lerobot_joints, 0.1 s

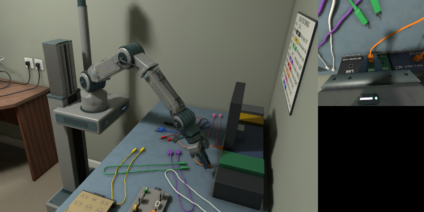R joints 24 53 6 78 17 22 -36, 746 -210 52, 49 2 -87, -1 100 2, 16. Torso joints 522. Base. Camera 838 -1073 710, -31 85 -43, 93 36 3
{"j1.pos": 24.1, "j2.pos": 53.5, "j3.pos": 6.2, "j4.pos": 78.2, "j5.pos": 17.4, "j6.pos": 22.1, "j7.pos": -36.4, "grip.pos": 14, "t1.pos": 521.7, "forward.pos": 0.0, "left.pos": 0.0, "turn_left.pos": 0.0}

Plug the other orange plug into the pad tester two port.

{"j1.pos": 22.6, "j2.pos": 55.3, "j3.pos": 4.5, "j4.pos": 73.9, "j5.pos": 16.5, "j6.pos": 25.0, "j7.pos": -35.1, "grip.pos": 0, "t1.pos": 521.7, "forward.pos": 0.0, "left.pos": 0.0, "turn_left.pos": 0.0}
